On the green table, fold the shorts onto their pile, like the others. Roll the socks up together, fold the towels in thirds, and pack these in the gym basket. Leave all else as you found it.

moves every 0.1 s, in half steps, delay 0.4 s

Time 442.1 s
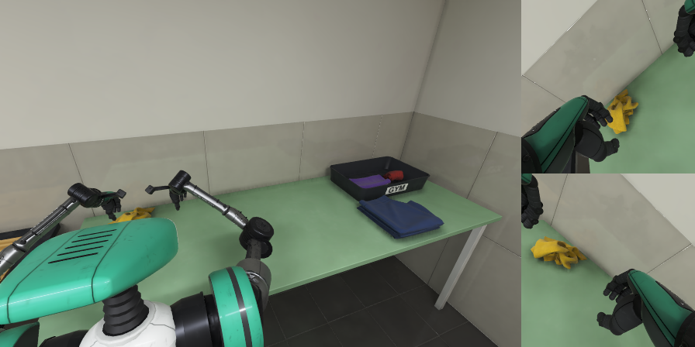C527 R412647469492598515457483589032t515523624i521570625m504570625r488570621l473573609e497640411 L356647449496598517520517404031t515476624i521430626m504430625r487430621l473428609e328632343

B508550496
B506539497
B503524498
hold
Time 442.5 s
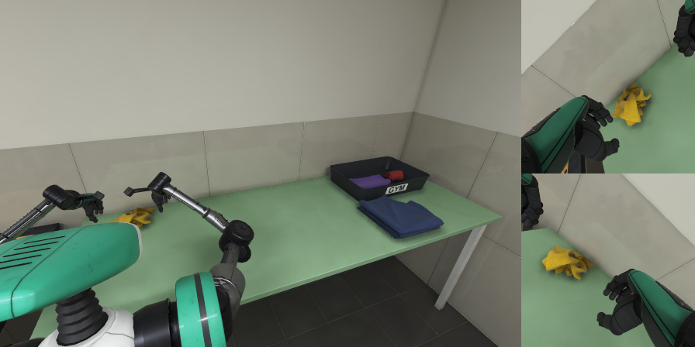C527 R393647464493599516458483589032t515523624i521570625m504570625r488570621l473573609e479640406 L337648445496598517519518403031t515476624i521430626m504430625r487430621l473428609e309632340

hold
hold
hold
hold
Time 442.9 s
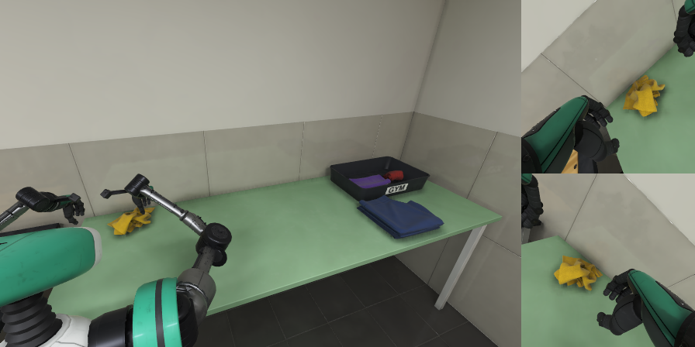C527 R378648461493599516459483590032t515523624i521570625m504570625r488570621l473573609e464640402 L322648442497598517518517403031t515476624i521430626m504430625r487430621l473428609e294632338

hold
hold
hold
hold
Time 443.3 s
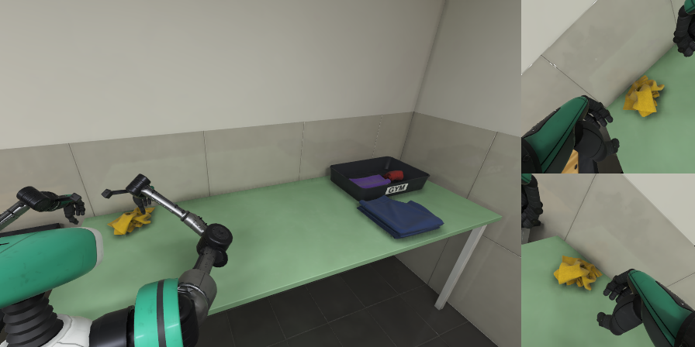C527 R379648461493598516459483590032t515523624i521570625m504570625r488570621l473573609e463640402 L323647442496598517518518403031t515476624i521430626m504430625r487430621l473428609e294632337

hold
R498506502497506504500t500498500i500502500m500502500r500503500l500502500
R495514505496512510500t500497500i500503500m500503500l500503500
R490522511493520517500
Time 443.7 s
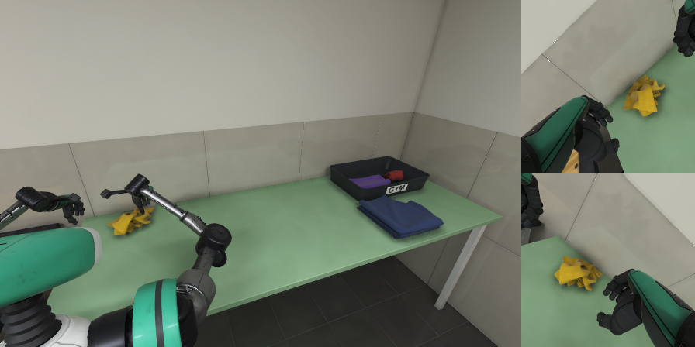C527 R379647461493598516459483590032t515523624i521570625m504570625r488570621l473573609e463640402 L323647442496598517518518403031t515476624i521430626m504430625r487430621l473428609e293632337

R488528514491526521500
R485534516490530523500
R485534516490530523500
R486534514490528523500
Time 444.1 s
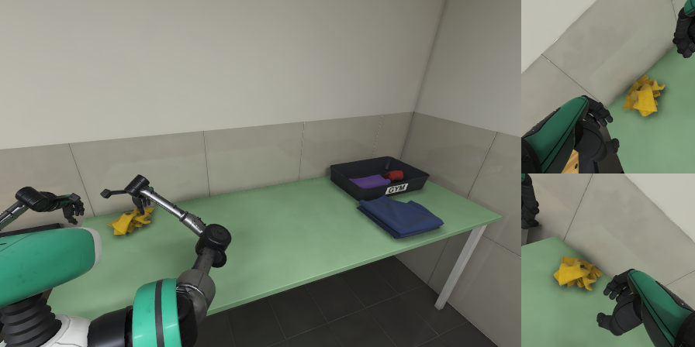C527 R378649461491598515463483591035t515522624i521572625m504572625r488572621l473574609e463641402 L323647442496598517518518403031t515476624i521430626m504430625r487430621l473428609e294632337

R486534514490528523500
R486534514490530525500
R486534514490530523500
R482536513488530522500
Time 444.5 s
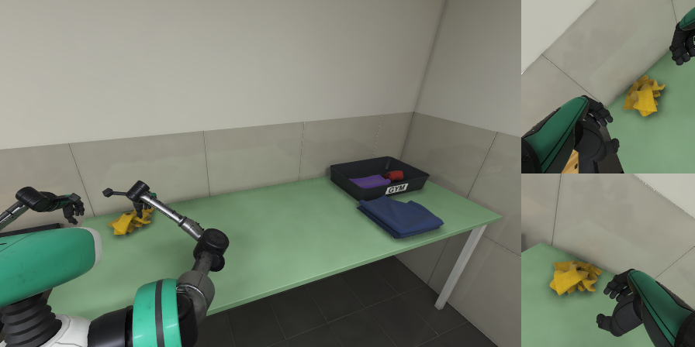C527 R375655465478597511484485598037t515521624i521573625m504573625r488573621l473575609e461646401 L323648442496598517518518403031t515476624i521430626m504430625r487430621l473428609e294632337

R477542515487530520500
R471550516485530518500
R465558517483528516500e456512495
R461560516481528515500e450508494
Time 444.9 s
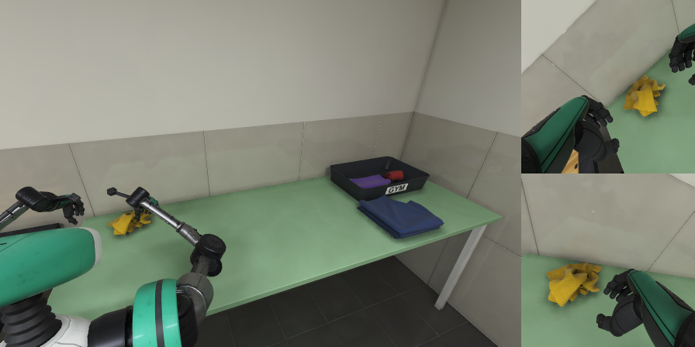C527 R371662467464593510506491599037t515521624i521573625m504573625r488573621l473575609e458651400 L323648442496598517518518403031t515476624i521430626m504430625r487430621l473428609e294632337

R463556517481528515500e449506492
R472542510486522512500
R485526506493514507500
R493510503
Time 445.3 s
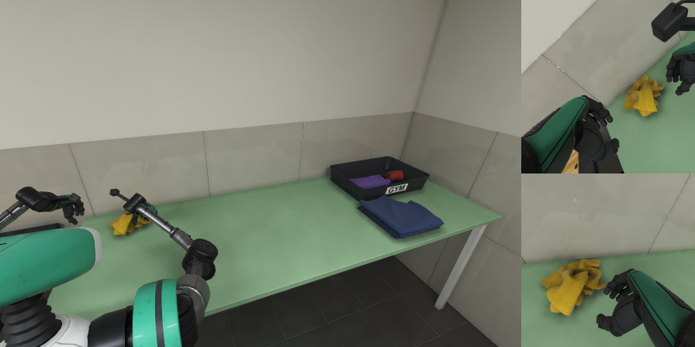C527 R365672471454589509527504596037t515521624i521573625m504573625r488573621l473575609e450655399 L323648442496598517518518403031t515476624i521430626m504430625r487430621l473428609e294632337

hold
hold
hold
R494502499500502500500
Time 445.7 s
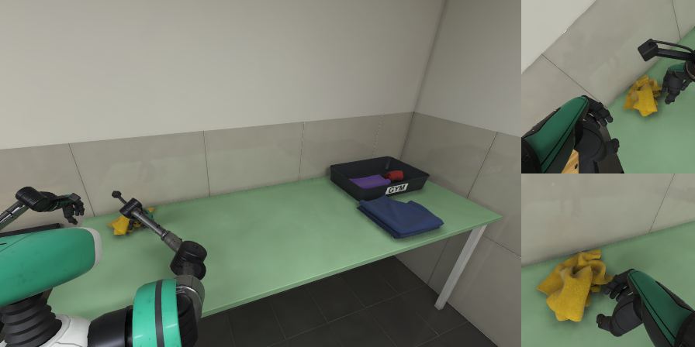C527 R359681473448585508540516590037t515521624i521573625m504573625r488573621l473575609e442656398 L323648442496598517518518403031t515476624i521430626m504430625r487430621l473428609e294632337

R486502500
R475504502
R469504503
R465506503
R465506503
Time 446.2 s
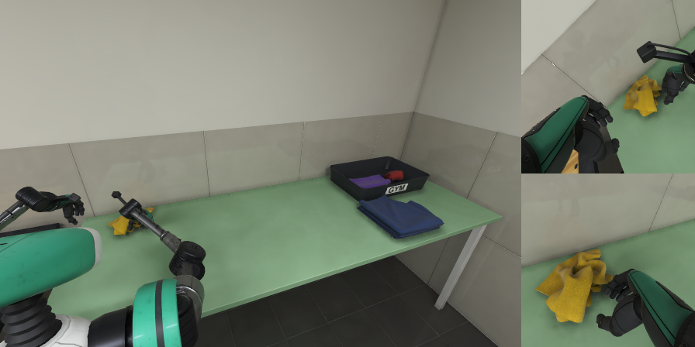C527 R359682474448585508541517590037t515521624i521573625m504573625r488573621l473575609e441656398 L323648442496598517518518403031t515476624i521430626m504430625r487430621l473428609e294632337

R465506505
R465502507500500500500
R473502506
R483500503
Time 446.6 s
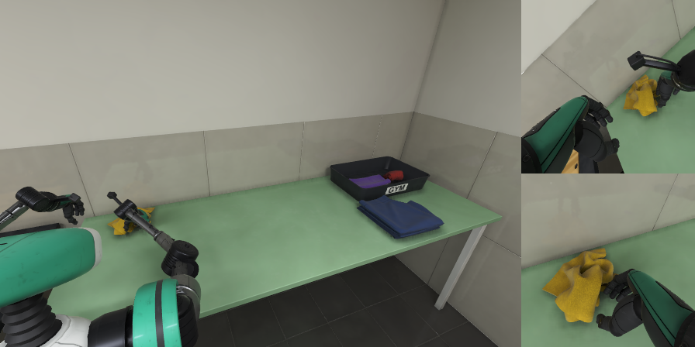C527 R353683474448585508541517589037t515521624i521573625m504573625r488573621l473575609e435654397 L323648442496598517518518403031t515476624i521430626m504430625r487430621l473428609e294632337

hold
hold
hold
Rt500506500i500495500m500495500r500496500l500494500
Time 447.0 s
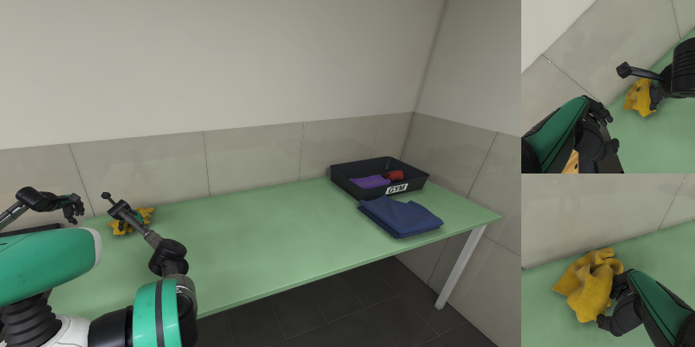C527 R346684475448585508541517589037t515521624i521573625m504573625r488573621l473575609e426650394 L323648442496598517518518403031t515476624i521430626m504430625r487430621l473428609e294632337

hold
Rt500505500i500495500m500495500r500496500l500494500
Rt500504500i500495500m500495500r500496500l500495500
Rt500504500i500495500m500495500r500496500l500495500
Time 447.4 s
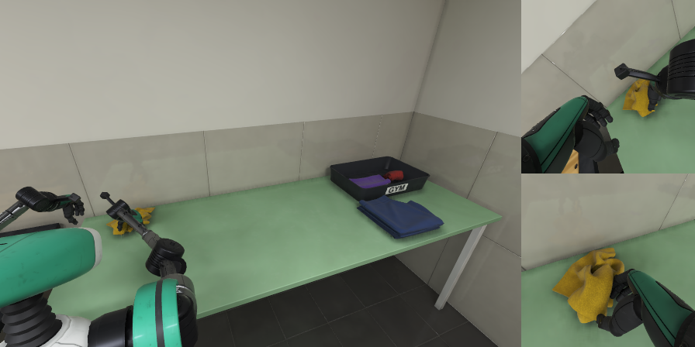C527 R345684476448585508542517589037t515521624i521573625m504573625r488573621l473575609e425649394 L323648442496598517518518403031t515476624i521430626m504430625r487430621l473428609e294632337

Rt500504500i500495500m500495500r500496500l500496500
Rt500504500i500495500m500495500r500496500l500496500
Rt500504500i500495500m500495500r500496500l500496500
Rt500504500i500495500m500495500r500496500l500496500
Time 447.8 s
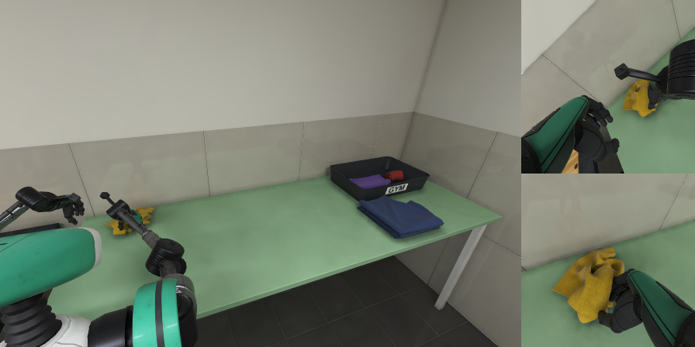C527 R345684476448585508542517589023t515528624i521566625m504566625r488567621l473567609e425650394 L323648442496598517518518403031t515476624i521430626m504430625r487430621l473428609e294632337

Rt500504500i500494500m500495500r500496500l500496500
Rt500505500i500494500m500495500r500496500l500496500
Rt500505500i500494500m500495500r500496500l500496500
Rt500506500i500493499m500495500r500496500l500496500
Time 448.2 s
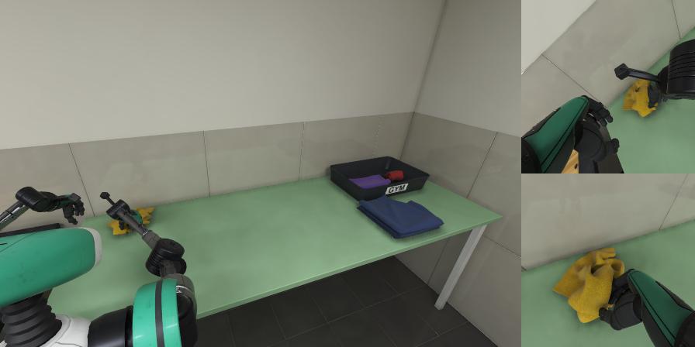C527 R345684476448585508542517589012t515533624i521560626m504559625r488562621l473562609e425650394 L323648442496598517518518403031t515476624i521430626m504430625r487430621l473428609e294632337

Rt500507499i500492498m500494499r500496500l500496500
Rt500507499m500494499r500496500l500496500
Rt500512497i499492498m500498499r500492500l500494500
Rt502526490i497485494m500496497
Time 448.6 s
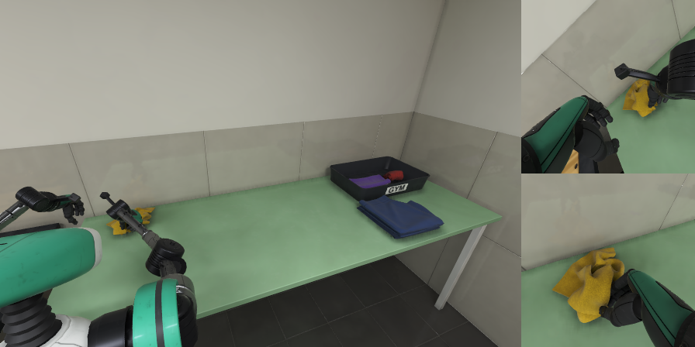C527 R345684476448585508542517589003t515536625i522554626m504553626r488557621l473557609e425650394 L323648442496598517518518403031t515476624i521430626m504430625r487430621l473428609e294632337

Rt504538481i496477490m501492495
Rt505541479i497476489m501492496
hold
hold
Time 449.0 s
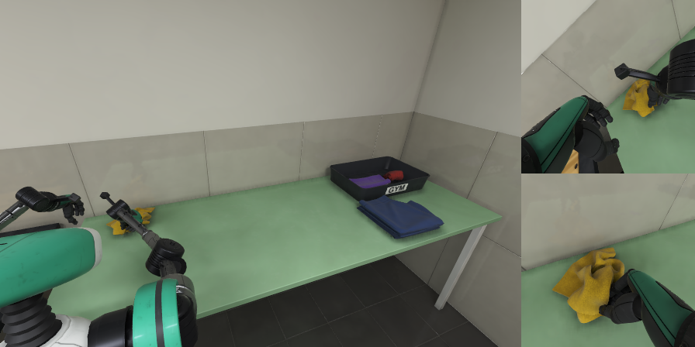C527 R345684476448585508542517589000t515537626i522553626m504549625r488550622l472550609e425650394 L323648442496598517518518403031t515476624i521430626m504430625r487430621l473428609e294632337

Rm500496498
hold
hold
R503484496502498498500t506539479
R507468493505496497500i496475488
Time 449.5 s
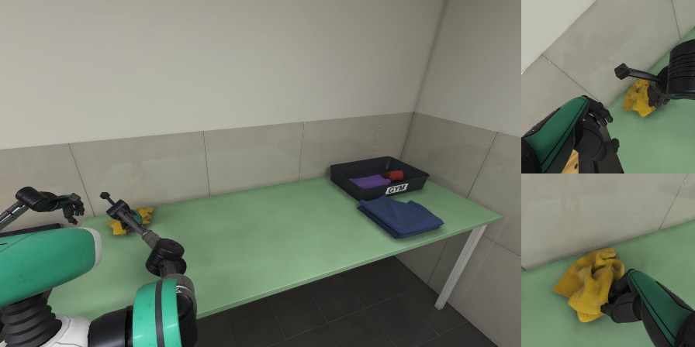C527 R345684476448585508542517589000t514540625i522553626m505544622r488547621l473549609e425650394 L323648442496598517518518403031t515476624i521430626m504430625r487430621l473428609e294632337

R512448490507492493500
R516438486507490491500
R519430483510486489500
R521430481512482488500e538482516
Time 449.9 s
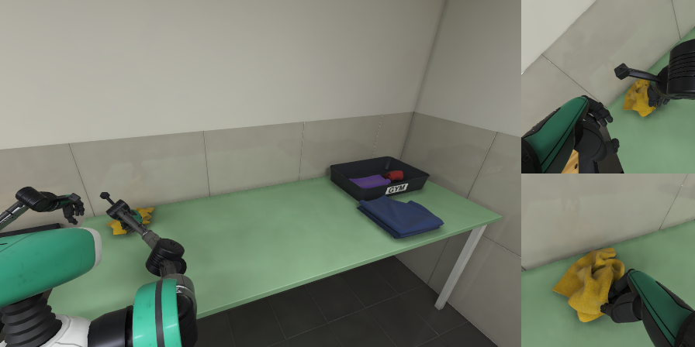C527 R345683475448585508541516590000t514540625i522553626m504543622r488547621l473549609e425650394 L323648442496598517518517403031t515476624i521430626m504430625r487430621l473428609e294632337

R526432478512478486500
R528434476510478485500
R528436474510478487500
R528436474512476488500
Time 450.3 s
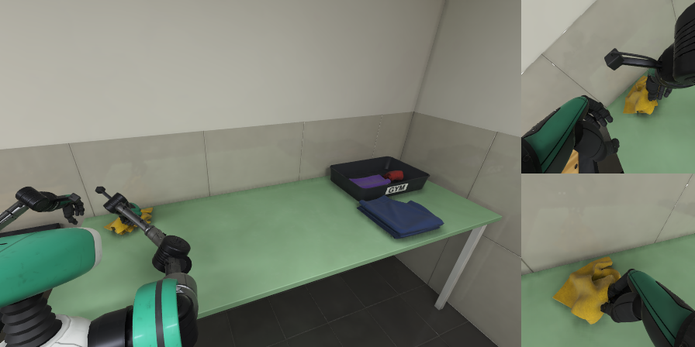C527 R348672473453588510536509593000t514541625i522554627m504543622r488547621l473549609e430648397 L323648442496598517518518403031t515476624i521430626m504430625r487430621l473428609e294632337

R533440471510478485500
R535440469508480485500
R537444467506480485500
R540446466506480485500
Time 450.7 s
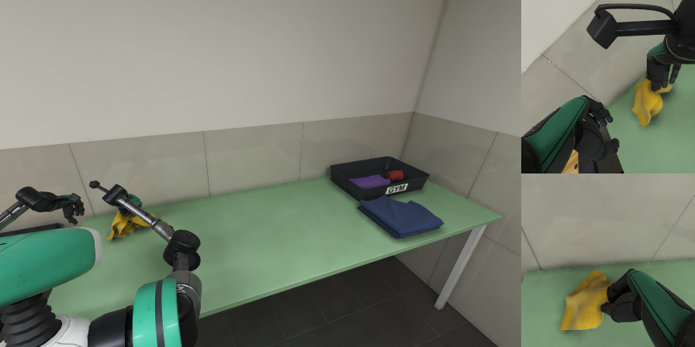C527 R354658468460591511522498597000t514541625i522554627m504543622r488547621l473549609e438645400 L323648442496598517518517403031t515476624i521430626m504430625r487430621l473428609e294632337

R540448464506482485500e538476506
R540448464508482485500
R540448464508482485500
R542450464506482485500
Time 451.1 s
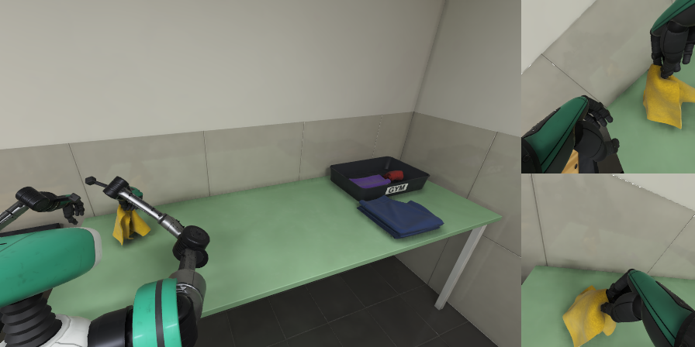C527 R361647462467594512507490599000t514541625i522554627m504543622r488547621l473549609e446642401 L323648442496598517518518403031t515476624i521430626m504430625r487430621l473428609e294632337

R542452462504482484500
R544456462504482484500
R547458461504482484500
R547460459502484484500
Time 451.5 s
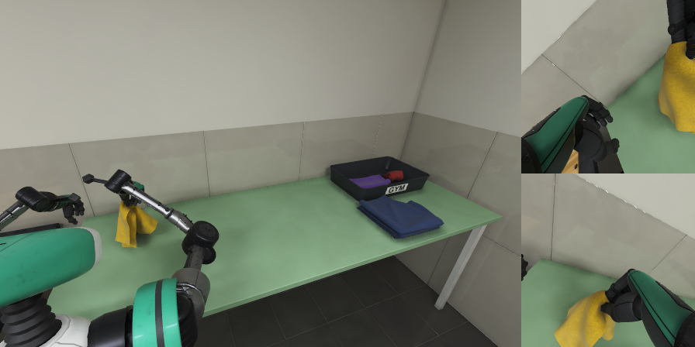C527 R370637455476596514493484598000t514542625i522554627m504543622r488547621l473549609e454638402 L323648442496598517518518403031t515476624i521430626m504430625r487430621l473428609e294632337

R547462457502484484500
R545464458502484484500
R535474469502488488500e525480496
R523482481501492492500
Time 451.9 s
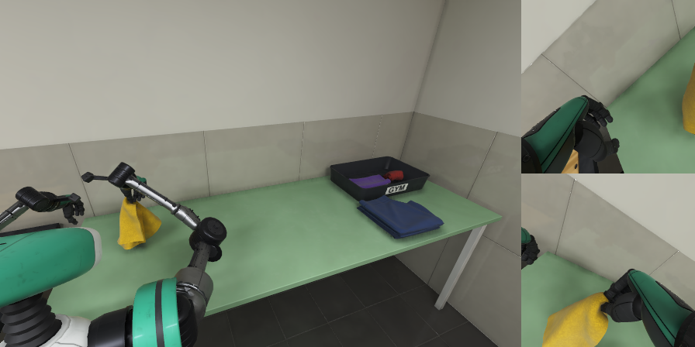C527 R379628447484598515479481596000t514542625i522554627m504543622r488547621l473549609e460634402 L323648442497598517518517403031t515476624i521430626m504430625r487430621l473428609e294632337

hold
hold
hold
hold
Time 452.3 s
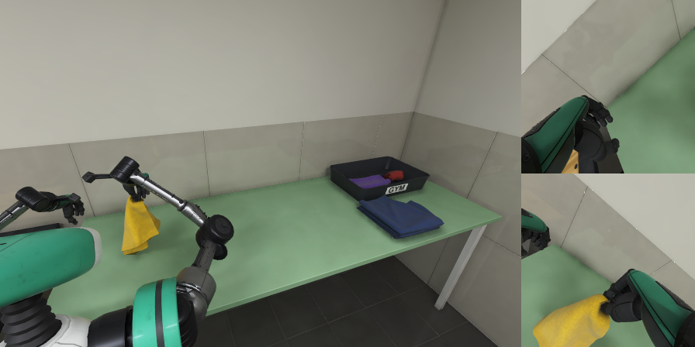C527 R388621439493598516467482593000t514542625i522554627m504543622r488547621l473549609e466631402 L323647442496598517518518403031t515476624i521430626m504430625r487430621l473428609e294632337

hold
hold
hold
hold
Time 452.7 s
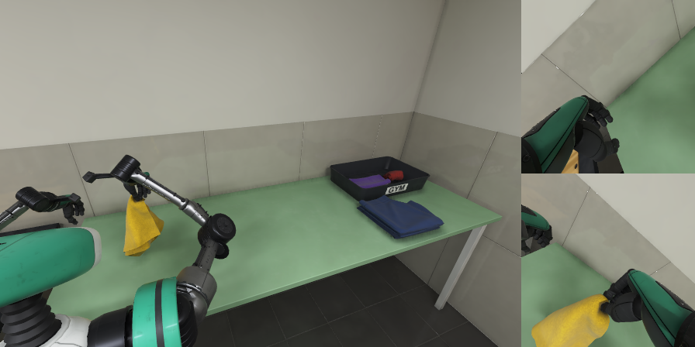C527 R389620439494598516466482592000t514542625i522554627m504543622r488547621l473549609e467630401 L323648442496598517518517403031t515476624i521430626m504430625r487430621l473428609e294632337

hold
hold
hold
hold
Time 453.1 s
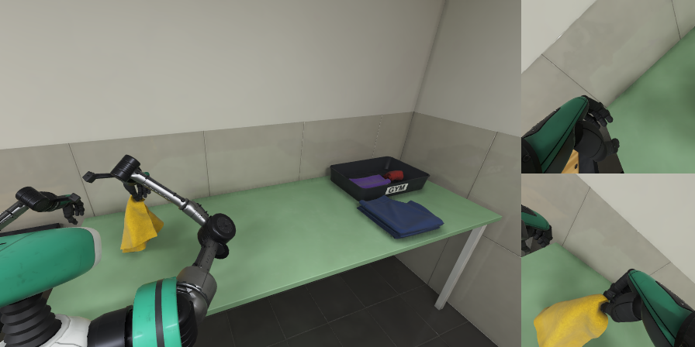C527 R389620439494598516466482592000t514542625i522554627m504543622r488547621l473549609e467630401 L323648442496598517518518403031t515476624i521430626m504430625r487430621l473428609e294632337

hold
hold
hold
hold
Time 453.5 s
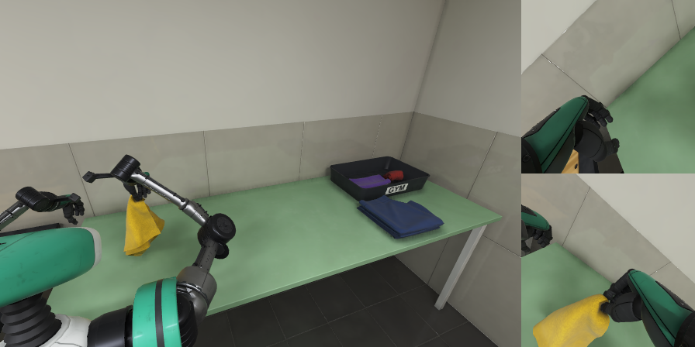C527 R389620439494598516466482592000t514542625i522554627m504543622r488547621l473549609e467630401 L323648442496598517518518403031t515476624i521430626m504430625r487430621l473428609e294632337

hold
hold
hold
hold
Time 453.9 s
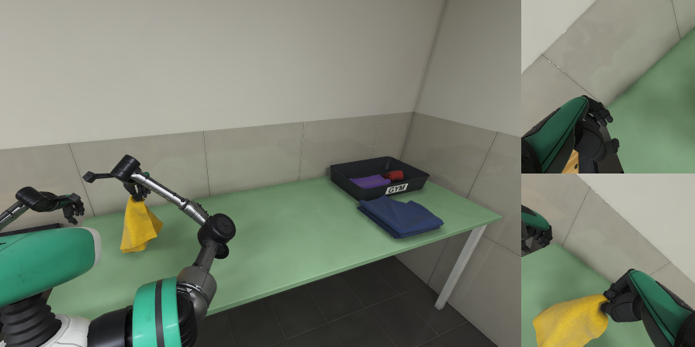C527 R389620439494598516466482592000t514542625i522554627m504543622r488547621l473549609e467630401 L323648442496598517518518403031t515476624i521430626m504430625r487430621l473428609e294632337

hold
hold
hold
hold
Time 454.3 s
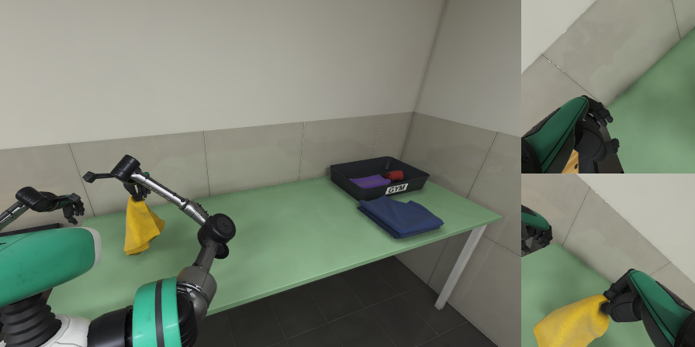C527 R389620439494598516466482592000t514542625i522554627m504543622r488547621l473549609e467630401 L323648442496598517518518403031t515476624i521430626m504430625r487430621l473428609e294632337

hold
hold
hold
hold
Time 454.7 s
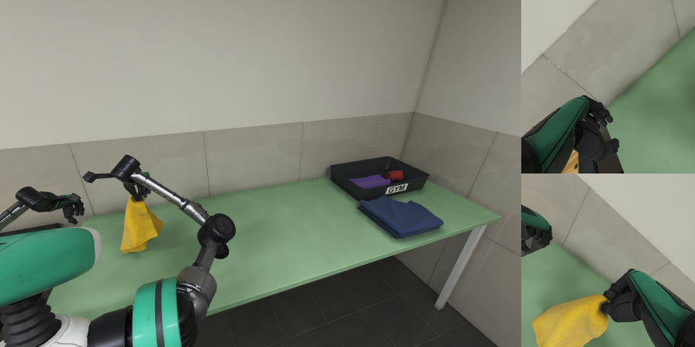C527 R389620439494598516466482592000t514542625i522554627m504543622r488547621l473549609e467630401 L323648442496598517518518403031t515476624i521430626m504430625r487430621l473428609e294632337

hold
hold
hold
hold
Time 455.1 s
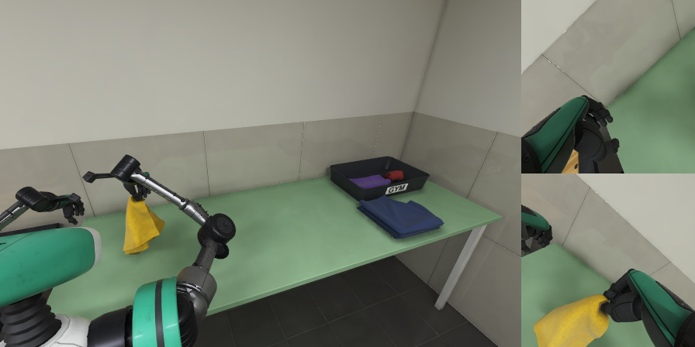C527 R389620439494598516466482592000t514542625i522554627m504543622r488547621l473549609e467630401 L323648442496598517518518403031t515476624i521430626m504430625r487430621l473428609e294632337

hold
hold
hold
hold
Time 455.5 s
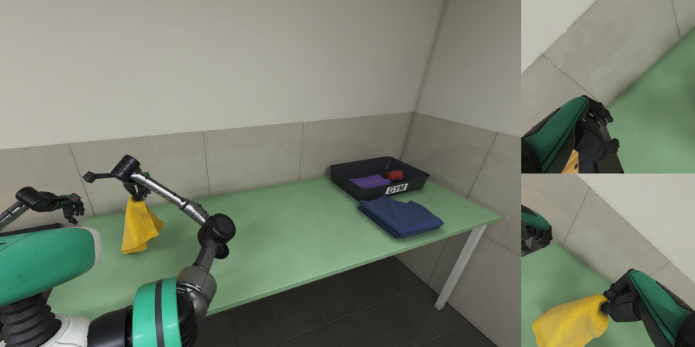C527 R389620439494598516466482592000t514542625i522554627m504543622r488547621l473549609e467630401 L323648442496598517518518403031t515476624i521430626m504430625r487430621l473428609e294632337

hold
hold
hold
hold
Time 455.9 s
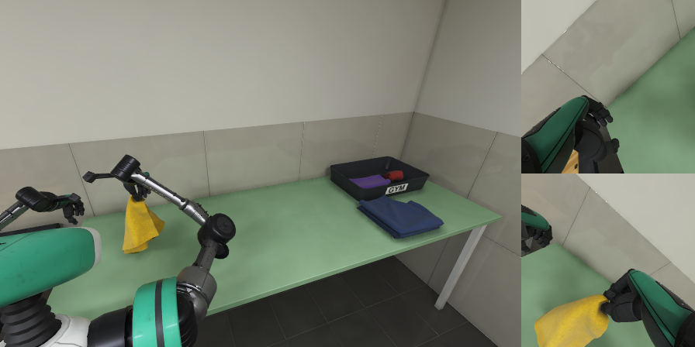C527 R389620439494598516466482592000t514542625i522554627m504543622r488547621l473549609e467630401 L323648442496598517518518403031t515476624i521430626m504430625r487430621l473428609e294632337

hold
hold
hold
hold
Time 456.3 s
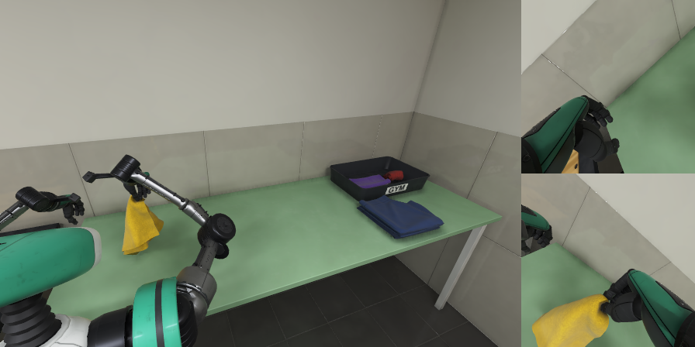C527 R389620439494598516466482592000t514542625i522554627m504543622r488547621l473549609e467630401 L323648442496598517518518403031t515476624i521430626m504430625r487430621l473428609e294632337

hold
hold
hold
hold
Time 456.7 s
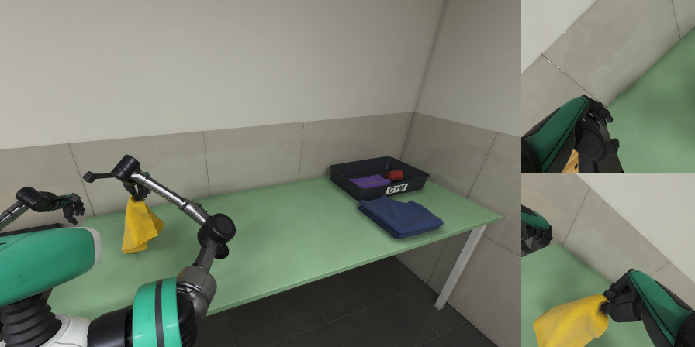C527 R389620439494598516466482592000t514542625i522554627m504543622r488547621l473549609e467630401 L323648442496598517518518403031t515476624i521430626m504430625r487430621l473428609e294632337

hold
hold
hold
hold
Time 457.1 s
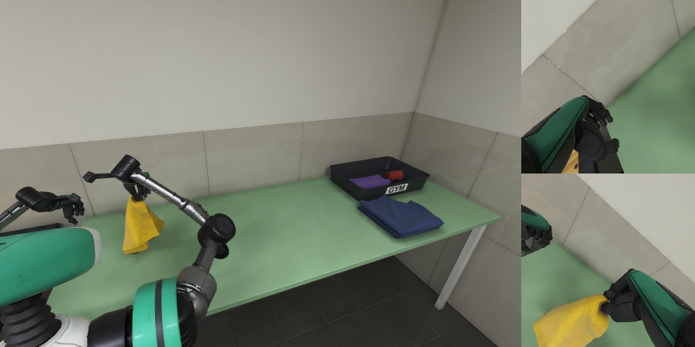C527 R389620439494598516466482592000t514542625i522554627m504543622r488547621l473549609e467630401 L323648442496598517518518403031t515476624i521430626m504430625r487430621l473428609e294632337

hold
hold
hold
hold
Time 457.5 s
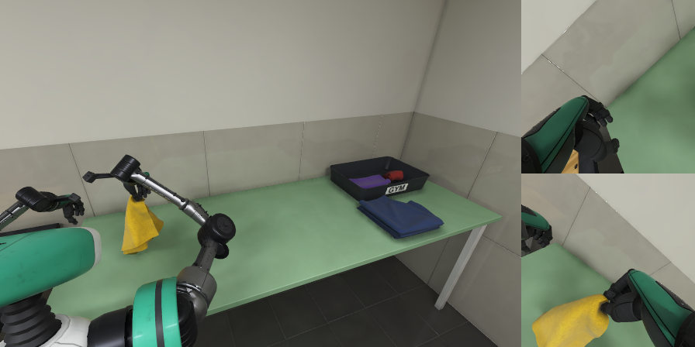C527 R389620439494598516466482592000t514542625i522554627m504543622r488547621l473549609e467630401 L323648442496598517518518403031t515476624i521430626m504430625r487430621l473428609e294632337

R501490496500494500500
R499482494500486500500
R499472494500478500500
R497468491500472500500
